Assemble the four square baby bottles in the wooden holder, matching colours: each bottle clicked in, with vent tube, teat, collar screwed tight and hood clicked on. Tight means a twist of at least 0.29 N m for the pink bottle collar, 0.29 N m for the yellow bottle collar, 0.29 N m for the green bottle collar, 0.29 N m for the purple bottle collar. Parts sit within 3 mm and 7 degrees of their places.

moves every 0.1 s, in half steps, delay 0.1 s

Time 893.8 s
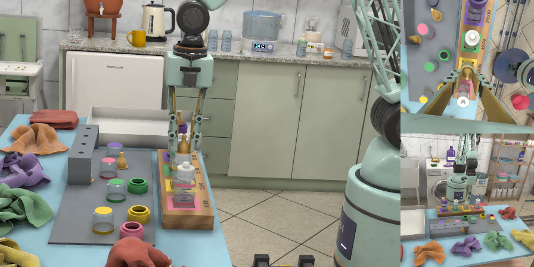C518 R499631618500600500600500510032e577459621

hold
R500502500500500500510
hold
hold
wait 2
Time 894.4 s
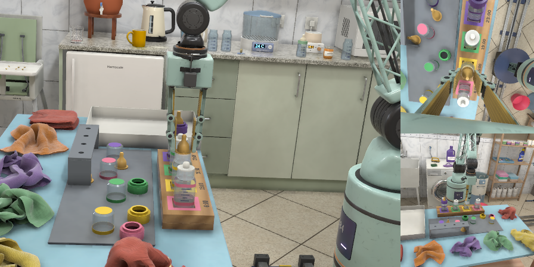C518 R499632618500600500600500510042e577459621

hold
R500488500
R500472500
R500448498500498500500
R496434493500494500533
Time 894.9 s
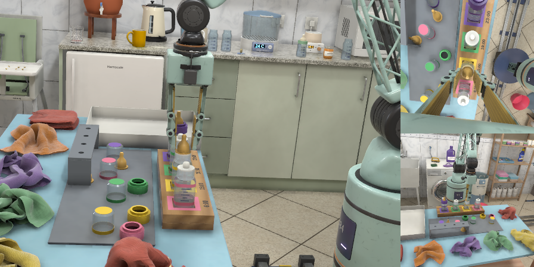C518 R499629618500600500600500510042e579458622

R487438479500486500500
R475458463500478500500
R463490447500470498500
R458516436500466498500
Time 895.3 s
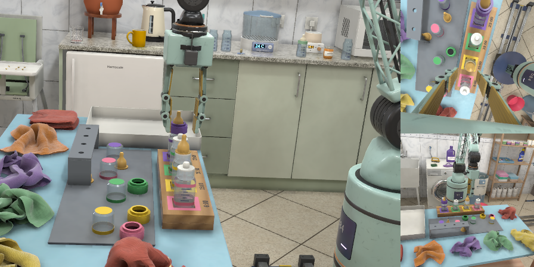C518 R496616614499600500598501520069e586455620

R453538433500464500500
R458548438498464500500
R462554443499464502500
R462562445499464502500
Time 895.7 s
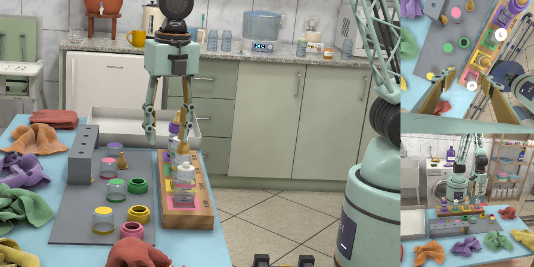C518 R487622600501600501589499545075e574460613

R465564447497464503500
R466568451497464503500
R468570454497464503500
R471572458499464502500
